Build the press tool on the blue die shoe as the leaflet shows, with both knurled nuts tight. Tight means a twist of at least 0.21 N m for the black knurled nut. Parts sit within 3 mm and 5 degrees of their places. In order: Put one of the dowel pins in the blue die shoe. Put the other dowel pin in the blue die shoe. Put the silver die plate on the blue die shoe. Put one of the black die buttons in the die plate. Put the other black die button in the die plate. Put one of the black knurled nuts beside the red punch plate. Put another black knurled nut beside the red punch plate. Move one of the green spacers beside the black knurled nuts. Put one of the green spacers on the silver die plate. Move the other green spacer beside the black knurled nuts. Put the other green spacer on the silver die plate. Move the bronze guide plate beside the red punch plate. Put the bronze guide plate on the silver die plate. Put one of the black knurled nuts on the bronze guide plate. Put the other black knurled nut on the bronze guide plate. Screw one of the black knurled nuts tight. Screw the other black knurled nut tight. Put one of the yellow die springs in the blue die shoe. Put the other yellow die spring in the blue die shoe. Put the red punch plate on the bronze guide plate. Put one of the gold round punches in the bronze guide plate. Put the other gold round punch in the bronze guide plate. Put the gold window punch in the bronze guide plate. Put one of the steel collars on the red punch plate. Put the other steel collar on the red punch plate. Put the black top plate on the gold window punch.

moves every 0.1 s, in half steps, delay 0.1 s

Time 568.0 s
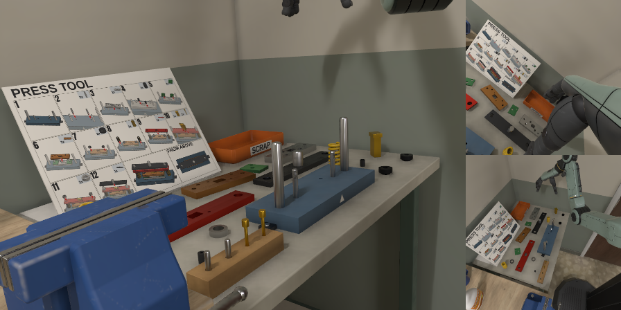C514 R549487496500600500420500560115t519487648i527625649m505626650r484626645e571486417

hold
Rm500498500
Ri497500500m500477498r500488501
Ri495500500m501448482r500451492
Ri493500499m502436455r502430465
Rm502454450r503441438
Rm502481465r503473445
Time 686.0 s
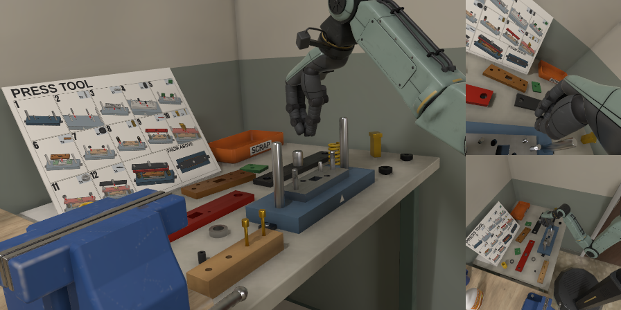C514 R537547465500600502460498591002t520545649i531566650m508565650r487550570e589541381

R476536419500510500500
R484554444500506500500
R492564469
R497558486
R498542496
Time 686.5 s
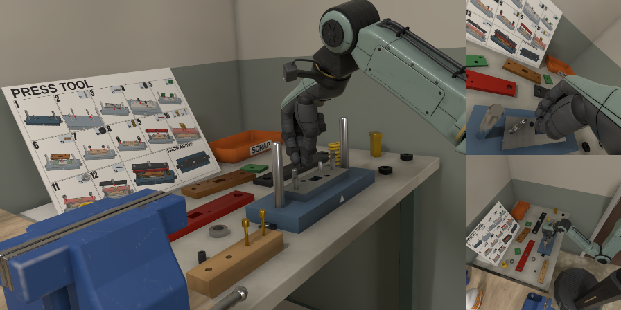C514 R532560449500600503466497594002t520545649i531566650m508565650r487550570e599542366

R500522500
R500508500
R500502500
hold
hold
hold
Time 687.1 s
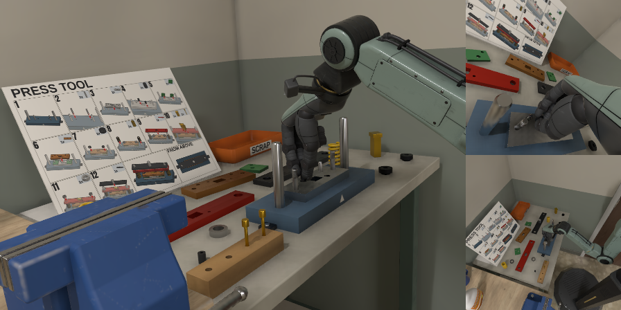C514 R532564449500600503466497594002t520545649i531566650m508565650r487550570e602542364

R500502500501502502500
R499504498
R499504498
hold
hold
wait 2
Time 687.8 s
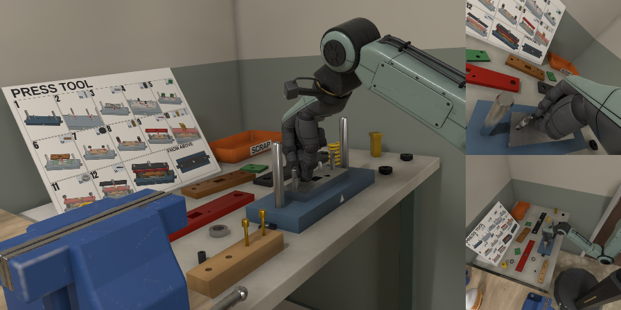C514 R532565449499600503466497594002t520545649i531566650m508565650r487550570e602542363

R501500502501502497500
hold
R498500501500500500500
hold
hold
Rt501504499m500499500
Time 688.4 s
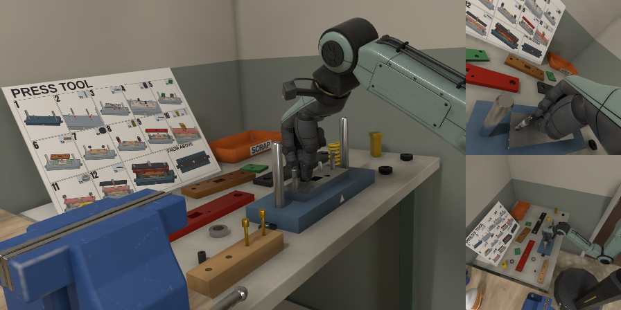C514 R532565449500600503467497594002t520545649i531566650m508565650r487550570e602542364

Rt500501500i500499500
Rt500499500i500501500m500500499
Rm500501500
Rt500499500i500501500
Rt500499500i500501500m500502500
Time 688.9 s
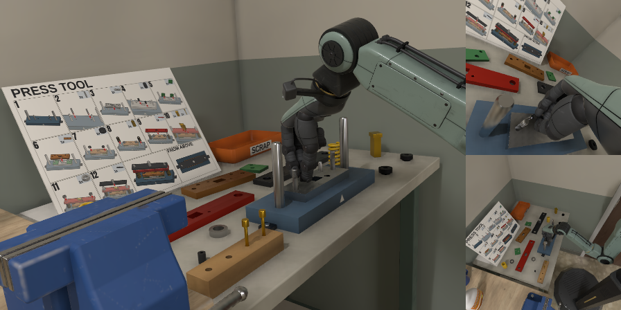C514 R532565449500600503467497594005t520543649i531568650m508566650r487550570e602542364

Rt500498500i500502500m500503500
Ri500502500
Rt500499500m500503500r500499502
Rr500499506
Rr500499507
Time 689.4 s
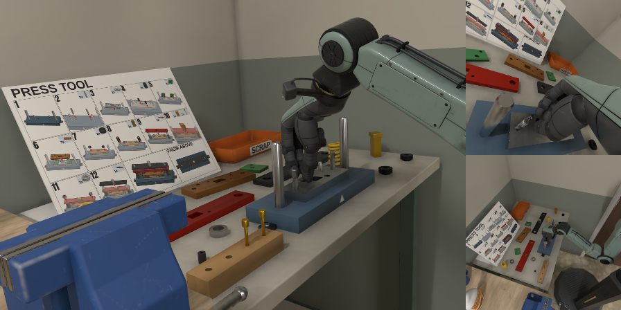C514 R532565449500600503467497594009t520541649i531570650m508570650r487549572e602542364

Rr500499506
Rr500500504
hold
hold
R500474500t500497500i500503500m500503500
R500446500
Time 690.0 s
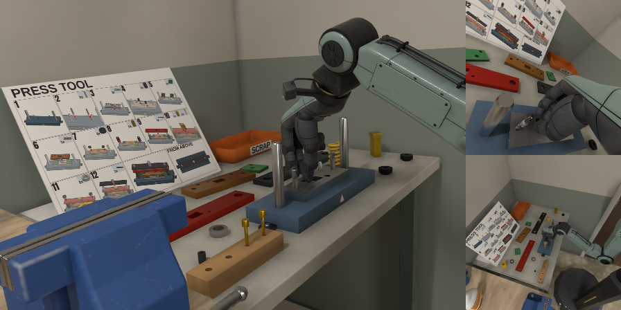C514 R532565449500600503467497594010t520541649i531570650m508571650r487549579e602542364

R499422498i500503500
R494412496499496498500i500501500
R474420489499484498500t500499500i500502500m500501500
R452442479497474499500
R439468473497466497500m500501500
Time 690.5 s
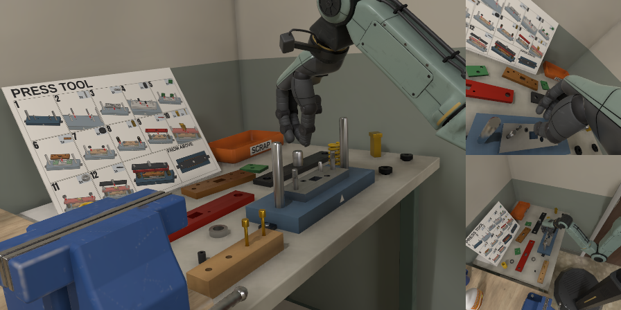C514 R528544447500600504460496591016t519538649i531574650m508574650r487549579e591542374

R436486470497462499500
R435494468497462499500
R435496468497462499500
R438498465498462501500
R442498463496462502500
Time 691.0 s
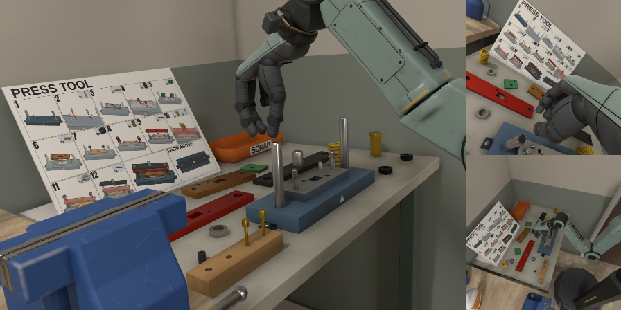C514 R512540439501600502433499574018t519538649i531575650m508575650r487549579e585541379

R446496457496462502500
R451496453498462501500
R457496448498462501500
R461496447498462501500
R466496443498462501500
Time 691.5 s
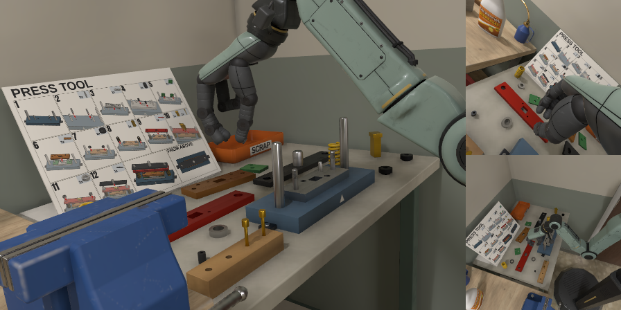C514 R498539427501600501411500546018t519538649i531575650m508575650r487549579e579540381

R470496437498462501500
R473496433498462501500
R476498432498462501500
R478504431498462501500
R477516434498462501500
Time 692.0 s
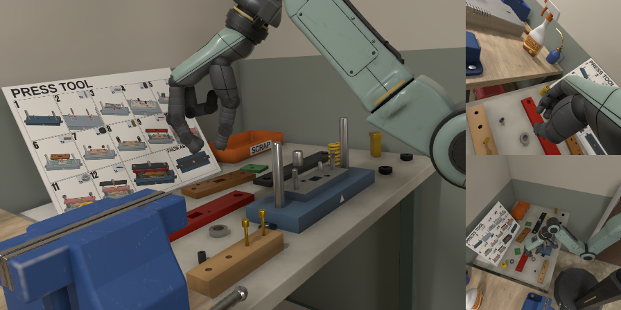C514 R490538409501600501401501511018t519538649i531575650m508575650r487549579e575540380

R482548445498470501500
R486580460498478501500
R494594479498488501500
R500590494
R503570501
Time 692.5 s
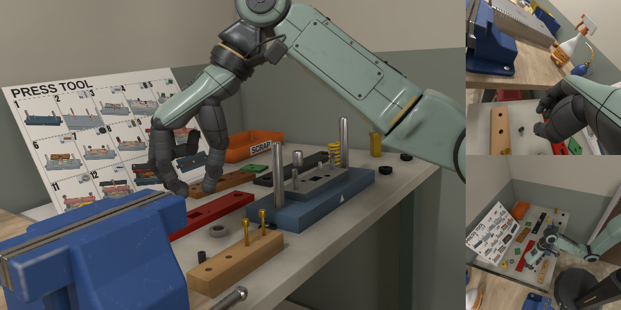C514 R486556396501600501401501486018t519538649i531575650m508575650r487549579e584541375

R503550501
R502528499
R500512500
hold
hold
